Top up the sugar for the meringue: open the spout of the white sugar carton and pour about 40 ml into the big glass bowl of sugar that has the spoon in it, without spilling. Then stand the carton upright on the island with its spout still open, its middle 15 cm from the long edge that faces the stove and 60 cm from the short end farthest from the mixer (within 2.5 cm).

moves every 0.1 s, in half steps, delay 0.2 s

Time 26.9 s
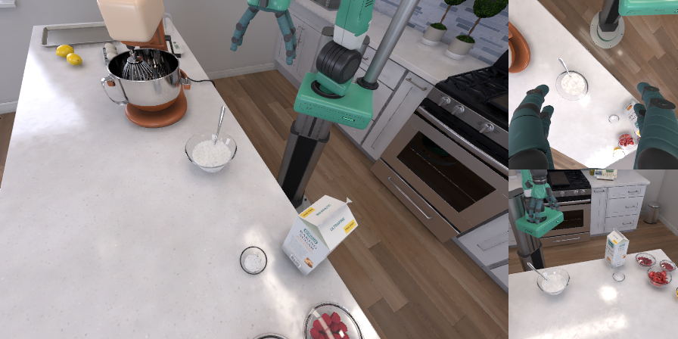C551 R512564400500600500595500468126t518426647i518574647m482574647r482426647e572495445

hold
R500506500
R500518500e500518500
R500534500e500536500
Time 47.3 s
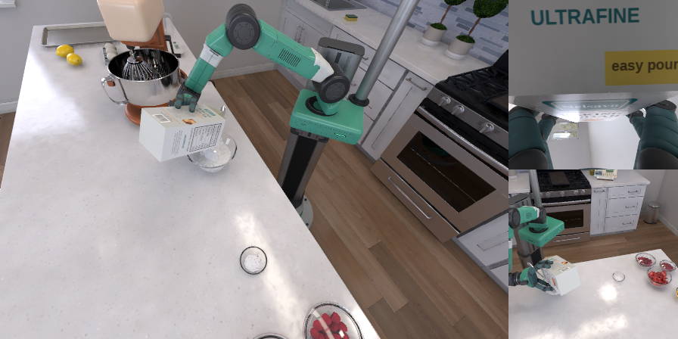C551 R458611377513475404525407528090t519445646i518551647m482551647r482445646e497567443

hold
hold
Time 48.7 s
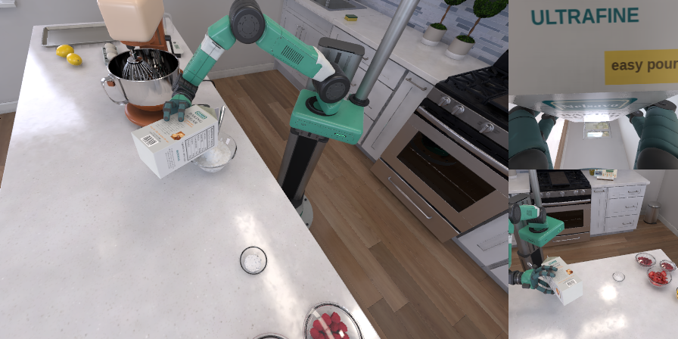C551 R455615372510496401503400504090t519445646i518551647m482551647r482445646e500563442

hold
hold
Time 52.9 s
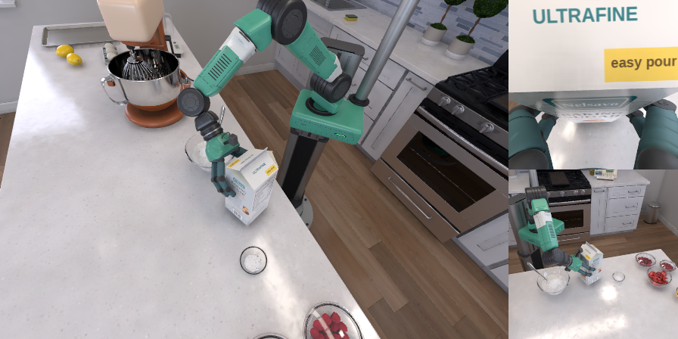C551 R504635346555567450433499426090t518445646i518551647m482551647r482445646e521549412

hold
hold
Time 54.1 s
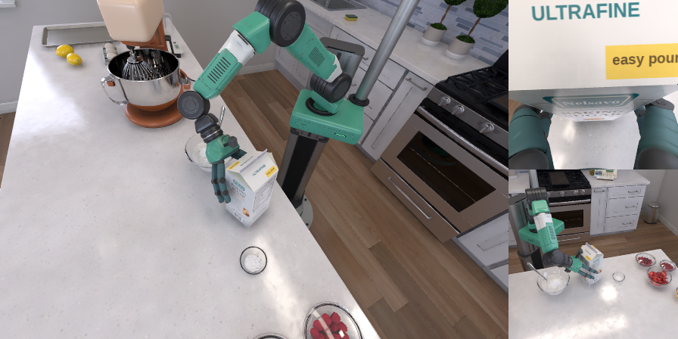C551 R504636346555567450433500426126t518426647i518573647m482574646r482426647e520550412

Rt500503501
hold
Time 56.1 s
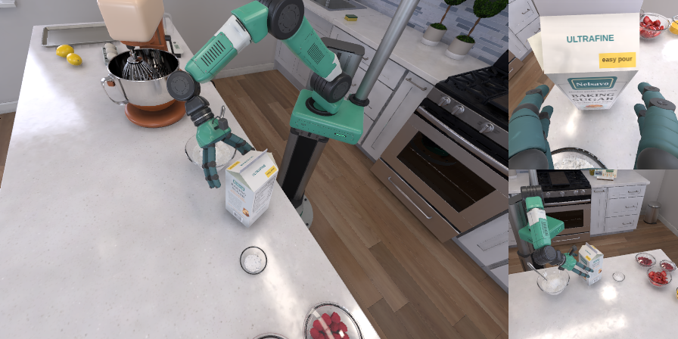C551 R496625353555567450433500426126t518426646i518574647m482574646r482426646e519547417

R483440514
R489456511
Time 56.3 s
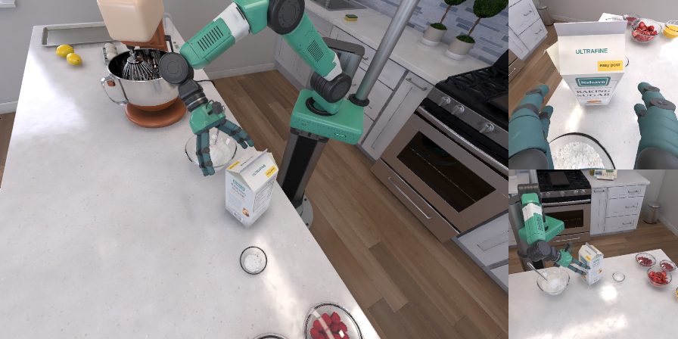C551 R493617356555567450433500426126t518426646i518574647m482574646r482426646e520546420

R493478506
hold
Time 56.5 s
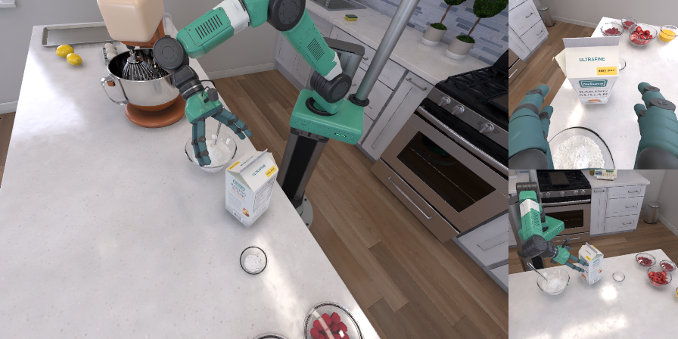C551 R491610358555567450433500426126t518426646i518574647m482574646r482426646e520544422

hold
hold
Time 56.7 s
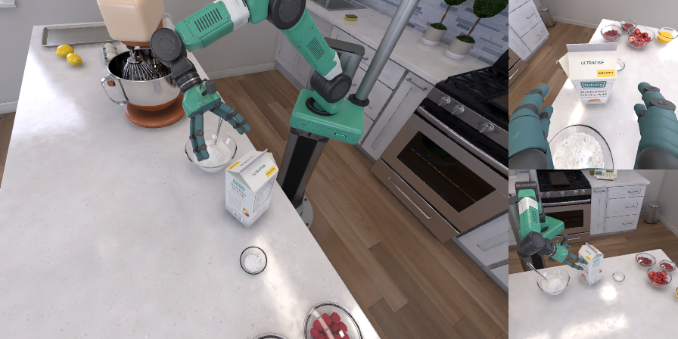C551 R490607359555567450433500426126t518426646i518574647m482574646r482426646e520544422

hold
hold
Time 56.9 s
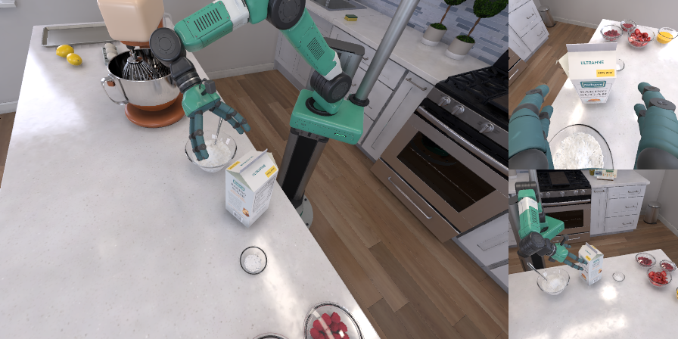C551 R490607359555567450433500426126t518426646i518574647m482574646r482426646e520544422

R500500500
hold
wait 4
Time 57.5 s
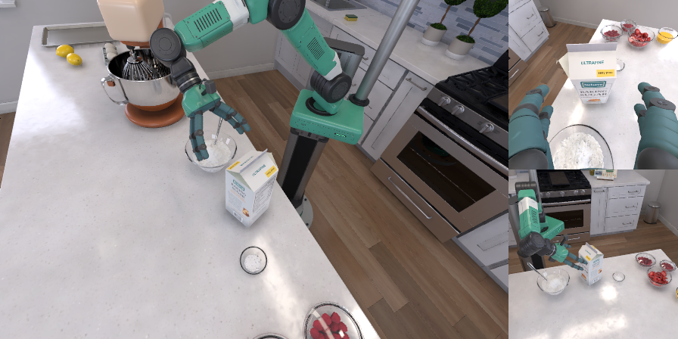C551 R490607359555567450433500426126t518426646i518574647m482574646r482426646e520544422

hold
hold
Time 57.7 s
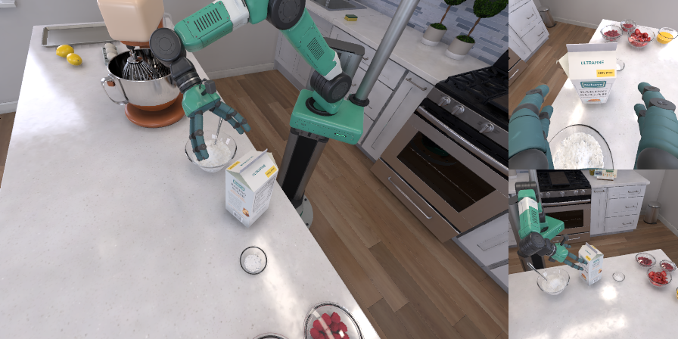C551 R490607359555567450433500426126t518426646i518574647m482574646r482426646e520544422

hold
hold
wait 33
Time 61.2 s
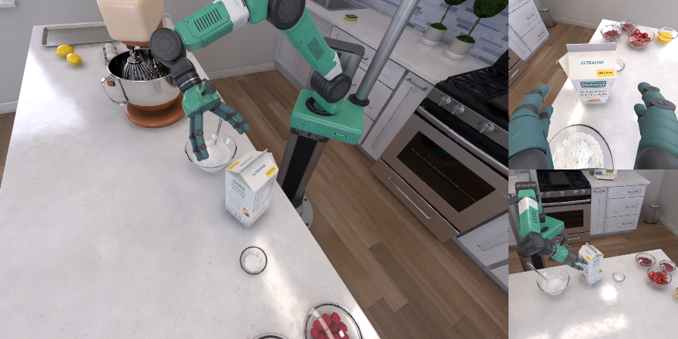C551 R490607359555567450433500426126t518426646i518574647m482574646r482426646e520544422

hold
hold
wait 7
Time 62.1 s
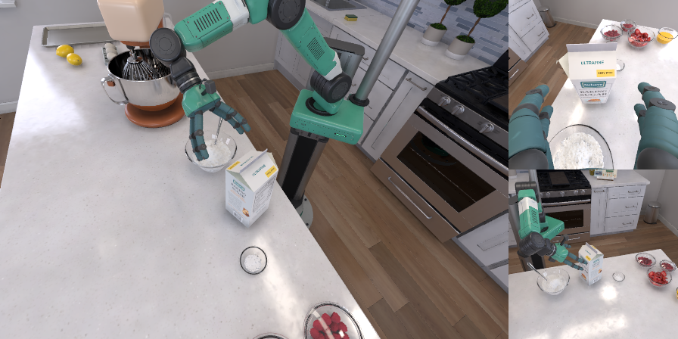C551 R490607359555567450433500426126t518426646i518574647m482574646r482426646e520544422

hold
hold
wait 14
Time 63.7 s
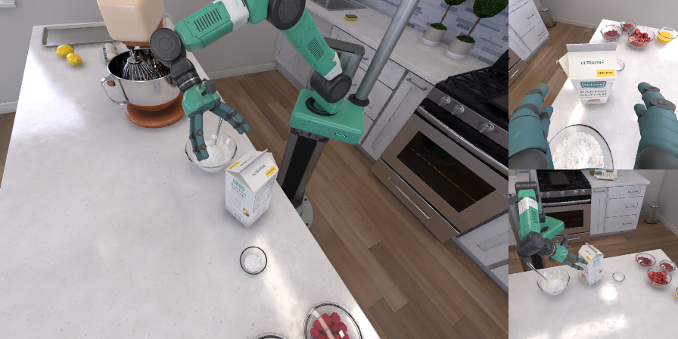C551 R490607359555567450433500426126t518426646i518574647m482574646r482426646e520544422

hold
hold
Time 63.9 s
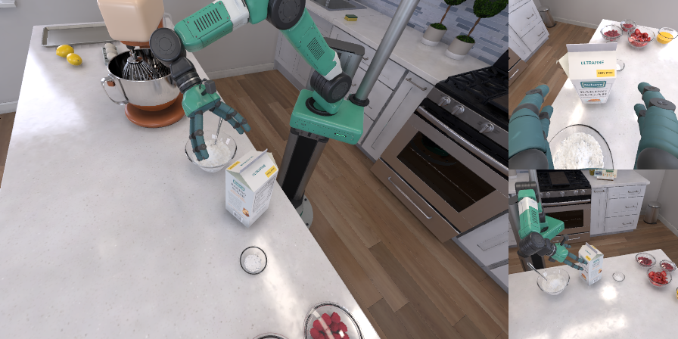C551 R490607359555567450433500426126t518426646i518574647m482574646r482426646e520544422

hold
hold
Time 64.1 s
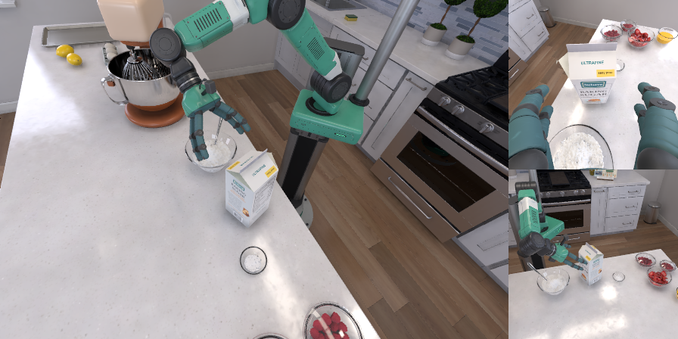C551 R490607359555567450433500426126t518426646i518574647m482574646r482426646e520544422

done
